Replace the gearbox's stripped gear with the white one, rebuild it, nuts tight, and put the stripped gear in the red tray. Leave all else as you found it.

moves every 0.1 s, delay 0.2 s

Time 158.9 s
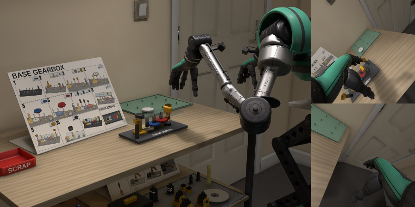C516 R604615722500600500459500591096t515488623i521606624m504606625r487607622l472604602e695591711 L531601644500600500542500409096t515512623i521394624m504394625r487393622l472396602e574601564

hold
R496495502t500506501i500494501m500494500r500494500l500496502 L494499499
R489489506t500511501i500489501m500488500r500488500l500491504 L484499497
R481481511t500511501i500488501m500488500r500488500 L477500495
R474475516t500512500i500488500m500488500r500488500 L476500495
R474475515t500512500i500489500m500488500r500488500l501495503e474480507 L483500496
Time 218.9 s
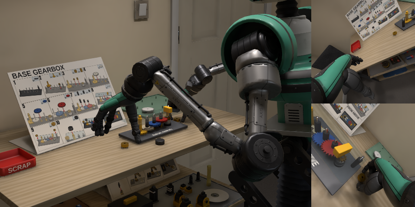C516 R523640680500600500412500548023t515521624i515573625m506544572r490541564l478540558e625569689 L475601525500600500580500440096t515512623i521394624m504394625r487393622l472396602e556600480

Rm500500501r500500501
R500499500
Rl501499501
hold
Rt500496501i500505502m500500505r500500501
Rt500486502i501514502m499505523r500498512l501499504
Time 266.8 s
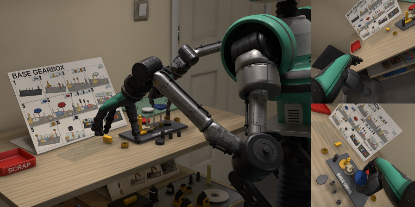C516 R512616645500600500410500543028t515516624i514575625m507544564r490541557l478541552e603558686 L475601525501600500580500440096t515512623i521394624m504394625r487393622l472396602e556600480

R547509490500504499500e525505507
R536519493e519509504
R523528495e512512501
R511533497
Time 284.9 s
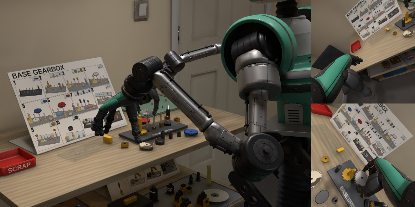C516 R491621642500600500408500540029t514517624i515575625m506545563r490543556l478541551e586561676 L475601525500600500580500440096t515512623i521394624m504394625r487393622l472396602e556600480

hold
hold
hold
hold
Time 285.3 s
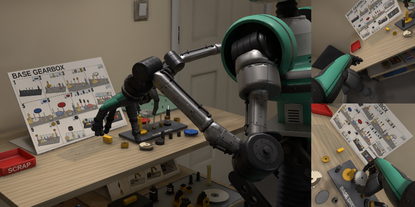C516 R491621642500600500408500540029t514517624i515575625m506545563r490543556l478541551e586561676 L475601525500600500580500440096t515512623i521394624m504394625r487393622l472396602e556600480

hold
R500497500
R500495500t502517498
hold
R501498499
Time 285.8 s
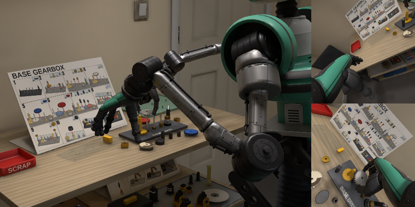C516 R491620642500600500408500540029t515516624i515575625m506545563r490543556l478541551e586561676 L475601525500600500580500440096t515512623i521394624m504394625r487393622l472396602e556600480

hold
hold
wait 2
R501501500499499500500
R501503499
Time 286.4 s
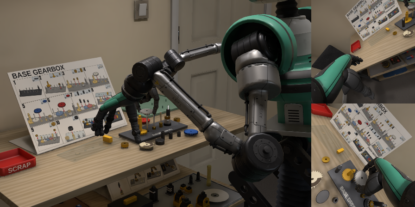C516 R491620642500600500408500540029t515516624i515575625m506545563r490543556l478541551e587561677 L475601525500600500580500440096t515512623i521394624m504394625r487393622l472396602e556600480

R501505500
R500506500
R500506500
hold
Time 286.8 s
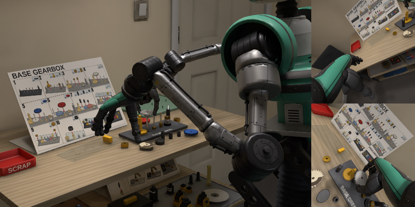C516 R491621642500600499408500539029t515516624i515575625m506545563r490543556l478541551e587562677 L475601525500600500580500440096t515512623i521394624m504394625r487393622l472396602e556600480

hold
hold
R500510500
R500520500
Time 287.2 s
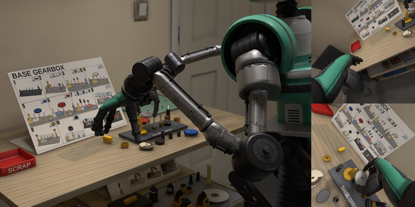C516 R491622642500600499408500539029t515517624i515575625m506545563r490543556l478541551e587562676 L475601525500600500580500440096t515512623i521394624m504394625r487393622l472396602e556600480

R500526500
R500525500
R501521500e499507497
R501514500t501513498i501487498
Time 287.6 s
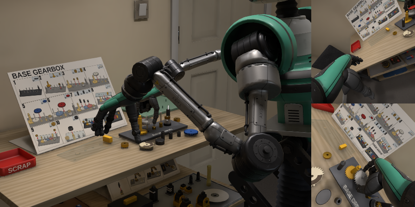C516 R491633642501600499408501539029t515516624i515575625m506545563r490543556l478541551e587567675 L475601525500600500580500440096t515512623i521394624m504394625r487393622l472396602e556600480

R500507499t500504500i500496500
Rt499500500i500501500
R500501499t499499500i500501500
Rt499498500i500502500
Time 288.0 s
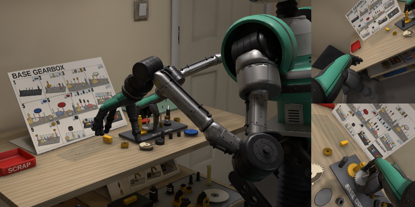C516 R491636642500600499408500539030t515515625i514576625m506545562r490543556l478541551e587568674 L475601525500600500580500440096t515512623i521394624m504394625r487393622l472396602e556600480

Rt500498500i500502500
Rt500494500i500505500m500500502r500499501l500499501
Ri501506500m500499506r500499502
Rm500497508r500498506l501498505
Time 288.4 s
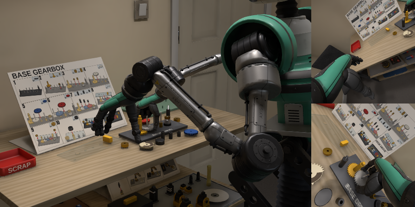C516 R492636642500600499408500539035t515513625i514579625m506545563r490543556l478541551e587568675 L475601525500600500580500440096t515512623i521394624m504394625r487393622l472396602e555600480

Rt500499500m500500508r500499504l501499504
R500498499m500500507r501497505
R500490499m500501508r500498503l500500502
R499480499m500501508r500499503
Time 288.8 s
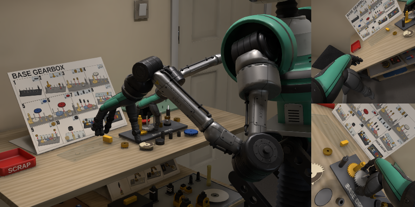C516 R492636642500600499408500539040t515509625i515584625m506544572r490540561l478540555e587568675 L475601525500600500580500440096t515512623i521394624m504394625r487393622l472396602e556600480

R499473500m500501506r500500502l500500502
R500471500t500499500i500502500
R501470500m500499497r500501502l501500502e500484504
R505471500m500499495
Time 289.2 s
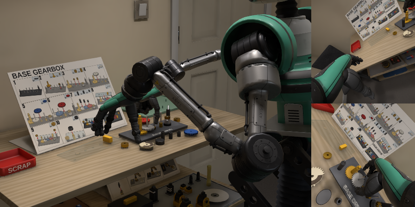C516 R491625642500600499408500539041t515509625i515585625m506544580r490539564l478540557e587565676 L475601525500600500580500440096t515512623i521394624m504394625r487393622l472396602e556600480

R522480500501498500500m500499495
R541491499501496500500l500500501
R552497500500495500500
R554499500500495500500e540496521
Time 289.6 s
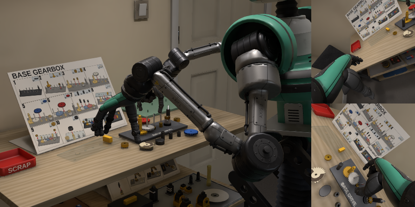C516 R500618641500600500407499537041t515508625i515586625m506543575r490540566l479539559e593560681 L475601525501600500580500440096t515512623i521394624m504394625r487393622l472396602e556599480

R555500499500495499500e541495519
R553502498500495499500e541497515
R547509498500495499500e539502511
R539518499500496499500e532505506
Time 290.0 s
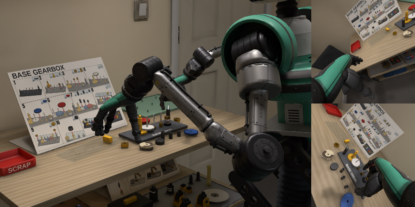C516 R522618641499600501405499530041t515508625i515586625m506543575r490540566l479539559e610559689 L475601525501600500580500440096t515512623i521394624m504394625r487393622l472396602e556600480

R526529499500497499500e520510502
R512534500
R504533500
R501527500
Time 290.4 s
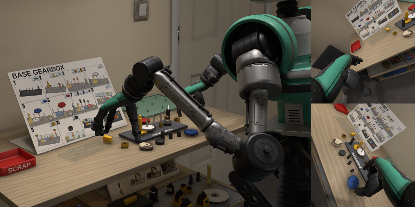C516 R533628640499600501404499526041t515508625i515586625m506543575r490540566l479539559e619563690 L475601525500600500580500440096t515512623i521394624m504394625r487393622l472396602e556600480

R500515500
hold
R500500500
hold
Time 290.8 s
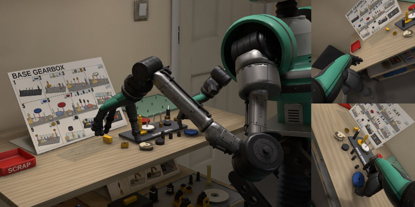C516 R533635640500600501403500526041t515508625i515586625m506543575r490540566l479539559e619566689 L475601525500600500580500440096t515512623i521394624m504394625r487393622l472396602e556600480

R500501500
R501505501499500500500
R501510501
R501512501
R500511500
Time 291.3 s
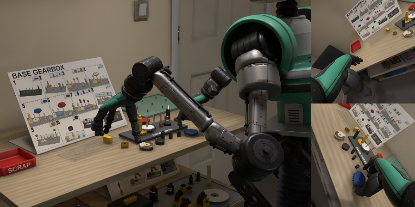C516 R534638641500600500403500526041t515508625i515586625m506543575r490540566l479539559e620567689 L475601525500600500580500440096t515512623i521394624m504394625r487393622l472396602e556600480

R500507500
hold
hold
Rt500501500i500496500
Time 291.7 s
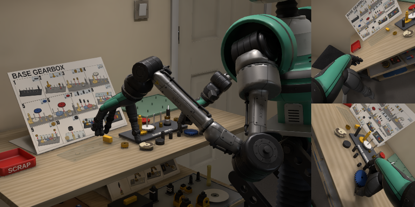C516 R534640641500600500403500526041t515508625i515586625m506543575r490540566l479539559e620569688 L475601525500600500580500440096t515512623i521394624m504394625r487393622l472396602e556600480

Rt500503500i500494500
Ri500494500
Rt500503500i500495500
Rt500503500i500495500
Rt500503500i500495500
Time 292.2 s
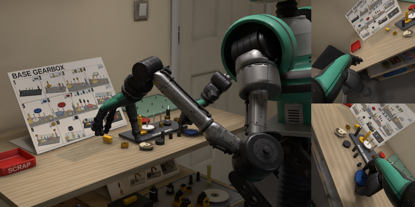C516 R534640641500600500403500526036t515511625i515580625m506543575r490540566l479539559e620569688 L475601525500600500580500440096t515512623i521394624m504394625r487393622l472396602e556600480

Rt500503500i500495500
Rt500504500i500496500
Rm500500499
Rt501511499i501491499m500500497r500500498l500500498
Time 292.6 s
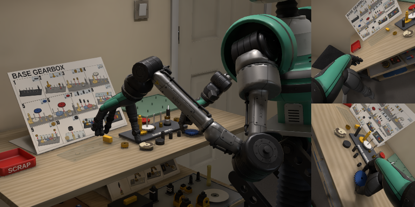C516 R534640641500600500403500526032t515513625i515575625m506543575r490540566l479539559e620569688 L475601525500600500580500440096t515512623i521394624m504394625r487393622l472396602e556600480

Rt501517497i502484497r500500497
Rt501517497m500500497l501500497
R500498500t501518497i502481496m500500497r500500497
R497489500m500500497r500500497l501501498
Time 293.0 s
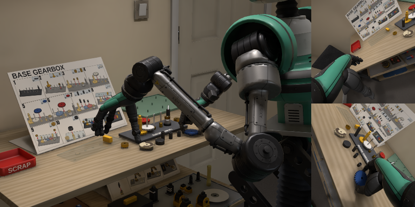C516 R534640641500600500403500526029t515515624i515575625m506543571r490540563l479539557e620569688 L475601525500600500580500440096t515512623i521394624m504394625r487393622l472396602e556600480

R492480501500501500500m500500497l501501498e493489502
R479474504500503500500m500500497r500500497l500500498e484486501
R467473507500504499500m500500497l500500498
R459472508500505499500
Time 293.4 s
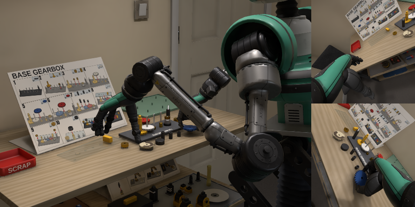C516 R530634641500600500404500528029t515515624i515574625m506543568r490540560l479540555e617565689 L475601525500600500580500440096t515512623i521394624m504394625r487393622l472396602e556600480

R458472508500505500500m500500497r500501498l500501498
R458472508500505501500
R459472508500505500500e471488491
R460476508500505500500m500501499r500501498l500501499e471488490
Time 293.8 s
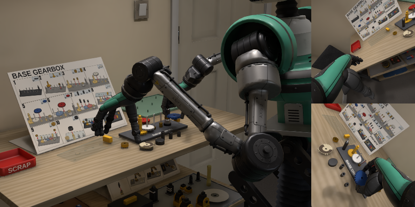C516 R513622645500600500406500535029t515515624i515574625m506543564r490541558l479541552e605562686 L475601525500600500580500440096t515512623i521394624m504394625r487393622l472396602e556600480

R464482507500504500500e474491489
R477499504
R490511502500501501500m500501499r499502499l500500499
R499514501
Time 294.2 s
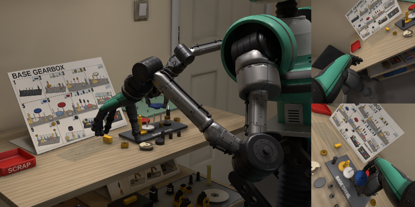C516 R498617648501600499408501540029t515515624i515574625m506544563r490542556l478542551e594558682 L475601525500600500580500440096t515512623i521394624m504394625r487393622l472396602e556600480

hold
hold
hold
R500501500
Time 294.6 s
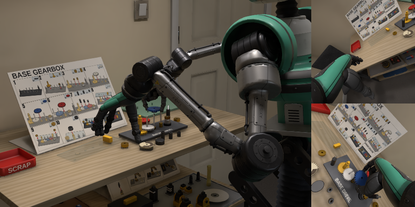C516 R498619648500600499408500540030t515515624i515574625m506545563r490543556l478542551e594560682 L475601525500600500580500440096t515512623i521394624m504394625r487393622l472396602e556600480

R500502500501500500500
R500504500
R500505500
R500506500
R500506500
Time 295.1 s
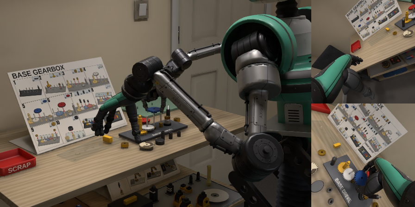C516 R498621648500600500408500540030t515515624i515574625m506545562r490543556l478542551e594561681 L475601525500600500580500440096t515512623i521394624m504394625r487393622l472396602e556600480

R501505500
hold
hold
hold
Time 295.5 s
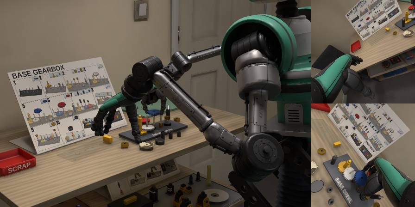C516 R498623648500600500408500540030t515515624i515574625m506545562r490543556l478542551e594562681 L475601525500600500580500440096t515512623i521394624m504394625r487393622l472396602e556600480

R500508500
R500517500
R500522500
R500522500e499507497
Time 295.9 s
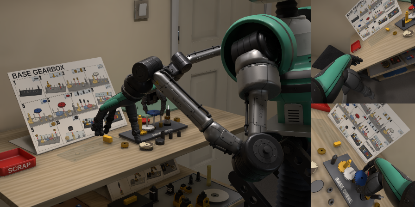C516 R498625648500600500408500540030t515515624i515574625m506545562r490543556l478542551e594564681 L475601525500600500580500440096t515512623i521394624m504394625r487393622l472396602e556600480

R500517499
R500512499t500513498i501486497
R501506500t500505500i500495500
Rt500499500i500501500
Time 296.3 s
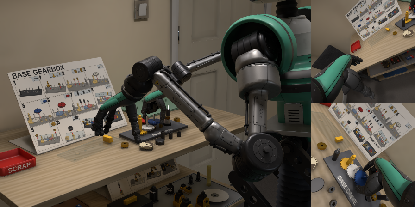C516 R498633648500600500408500540030t515515624i515574625m506545562r490543556l478542551e593566680 L475601525500600500580500440096t515512623i521394624m504394625r487393622l472396602e556600480

Rt500499500
Rt500498500i501501500
Rt500498500i500502500
Rt500495500i500507500m500500502r500499501l500499501
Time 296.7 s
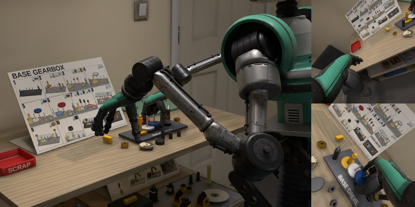C516 R498634648500600500408500540033t515513624i515577626m506545562r490543556l478542551e594567680 L475601525500600500580500440096t515512623i521394624m504394625r487393622l472396602e556600480

Rt500495500i500508500m500498505r500499502
Rt500497500i500506500m500498510r500498506l500499504
Ri500502500m500499508r500499504l501497505
R499498499m500501511r500497504l501499506
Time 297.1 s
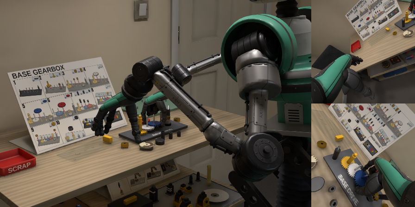C516 R498634648500600500408500540040t515509624i515584626m506544565r490542557l478541552e594567680 L475601525500600500580500440096t515512623i521394624m504394625r487393622l472396602e556600480

R500489499m500501508r500499505
R500478500m500501507l500501503
R500471501
R500470502t500499500i500501500m500500497r500500502
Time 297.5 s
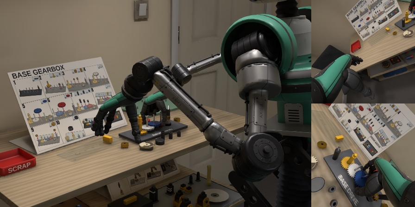C516 R498631648500600500408500540041t515509624i515585626m506544577r490540563l478539558e594565680 L475601525500600500580500440096t515512623i521394624m504394625r487393622l472396602e556600480

R496473511500499500500r500500501
R491479523500497500500m500499496l501499501e504486506
R485487538500494500500e505488506
R482496548500492500500e505494504
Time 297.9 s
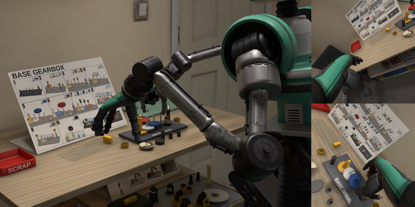C516 R496619652500600500408500538042t515508624i515585626m506544575r490540566l478539559e595560682 L475601525500600500580500440096t515512623i521394624m504394625r487393622l472396602e556600480

R482505551500492500500e502500501
R484513546500493501500e498505498
R489525531500495501500e497511496
R493533517e495514494
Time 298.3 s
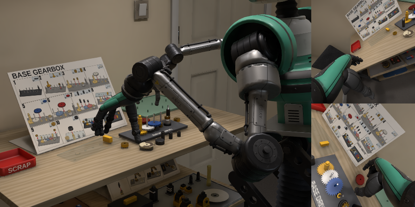C516 R490619670500600500404500529042t515508624i515585626m506543575r490540566l479539560e595559683 L475601525500600500580500440096t515512623i521394624m504394625r487393622l472396602e555600480

R498535506
R499530502
R501518500
hold
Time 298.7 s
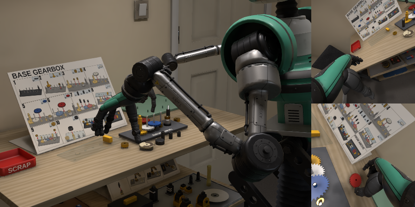C516 R488633677500600500403500526042t515508624i515585626m506543575r490540566l479539560e594565680 L475601525500600500580500440096t515512623i521394624m504394625r487393622l472396602e556600480

hold
R500500500
R500501500
R500506500499500499500
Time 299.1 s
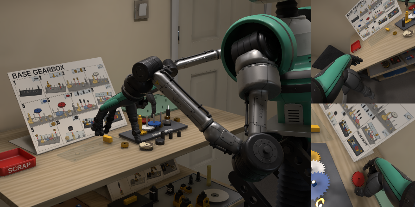C516 R488635677499600500403499526042t515508624i515585626m506543575r490540566l479539560e594566680 L475601525500600500580500440096t515512623i521394624m504394625r487393622l472396602e556600480

R500511500
R500512500
R500511500
R500507501
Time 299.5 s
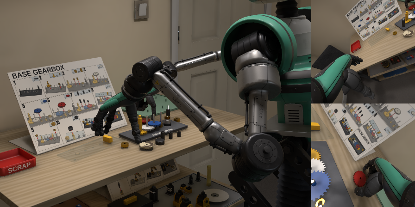C516 R488638677500600499403501526042t515508624i515585626m506543575r490540566l479539560e593567679 L475601525500600500580500440096t515512623i521394624m504394625r487393622l472396602e556600480

R500503500
hold
Rt500502500i500498500
Rt500504500i500496500
hold
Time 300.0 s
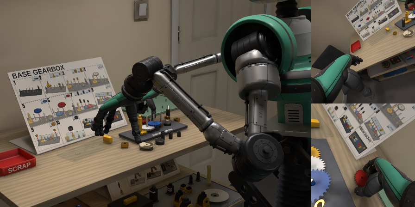C516 R488640677500600499403500526041t515508624i515585626m506543575r490540566l479539560e592568679 L475601525500600500580500440096t515512623i521394624m504394625r487393622l472396602e556600480

Rt500504500i500496500
Rt500504500i500496500
Ri500495500
Rt500503500i500495500
Rt500504500i500494500
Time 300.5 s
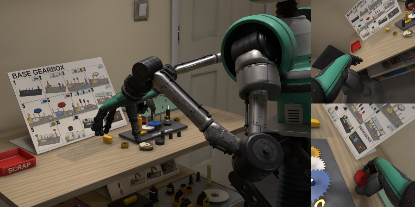C516 R488640677500600499403500526032t515514624i515579626m506543575r490540566l479539560e592568679 L475601525500600500580500440096t515512623i521394624m504394625r487393622l472396602e556600480

Rt499500500i500499500
Rt500507499i500493499m500500499r500500499l500500499
Rt501513498i501487497m500500497r500500497l501500497
Rt502518497i502483496
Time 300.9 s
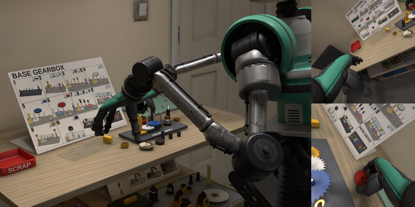C516 R488640677500600499403500526031t515514625i515576626m506543574r490540566l479539560e592568679 L475601525500600500580500440096t515512623i521394624m504394625r487393622l472396602e556600480

R501498500500501500500t501517497m500500497r500500497
R502488497t501519497i502482497m500500497r500500497l501500497
R505477493500501500500m500500497
R513469483500503500500m500500497r500500497
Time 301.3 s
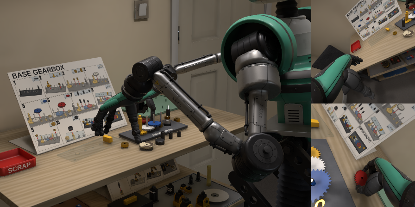C516 R488639676500600499404500527028t516516624i515575625m506543571r490540562l479539556e593568679 L475601525500600500580500440096t515512623i521394624m504394625r487393622l472396602e556600480

R521466473500505500500i502482496m500500497r500501497l500500498e515484513
R525465467500506500500e515483512
R526466467500507499500m500500497r500501497l500501498
R526468467500507499500
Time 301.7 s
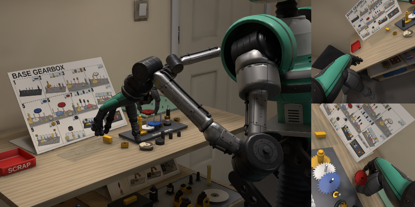C516 R497624665499600500406499534028t516516624i515575625m506544567r490540559l479539553e599562684 L475601525500600500580500440096t515512623i521394624m504394625r487393622l472396602e555600480

R524473470500506499500m500500497r500501498
R516492479m500501498l500501499
R507511490
R502515497t500518497m500501499r499501499l500501499
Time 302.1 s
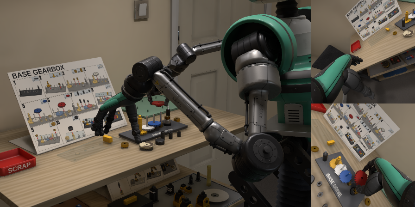C516 R504617654500600500408500540029t516516624i515575625m506544564r490541557l479540552e602559686 L475601525500600500580500440096t515512623i521394624m504394625r487393622l472396602e556600480

hold
hold
Rr500502499l500501500
R501500499
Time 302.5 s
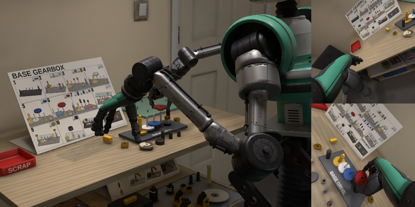C516 R504619654500600500408500540029t515516624i515575625m506545563r490542556l478541551e602561685 L475601525500600500580500440096t515512623i521394624m504394625r487393622l472396602e556600480

R501502499500501500500
R501503499
R501504499
R501505500
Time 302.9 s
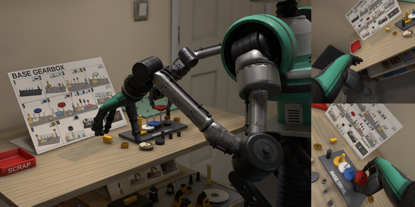C516 R505620654500600500409500541029t515516624i515575625m506545563r490543555l478542551e602561685 L475601525500600500580500440096t515512623i521394624m504394625r487393622l472396602e556600480

R500506500e499499500
R500505500
R500499500
hold
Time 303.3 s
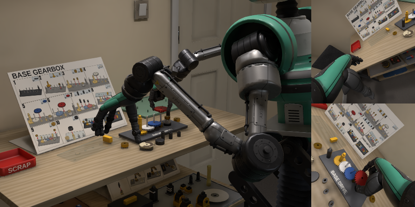C516 R505622654500600500409500541019t515522624i516567624m506545563r490543555l478542551e601561685 L475601525500600500580500440096t515512623i521394624m504394625r487393622l472396602e556600480

Rt501515497i501489498
hold
hold
Rt501516496i501488497
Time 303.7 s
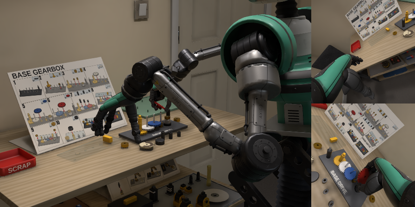C516 R505621654500600500409500541017t515523624i516564624m506545563r490543555l478542551e601561685 L475601525500600500580500440096t515512623i521394624m504394625r487393622l472396602e555600480

R500499500
R500496500
R500495500
R501496500
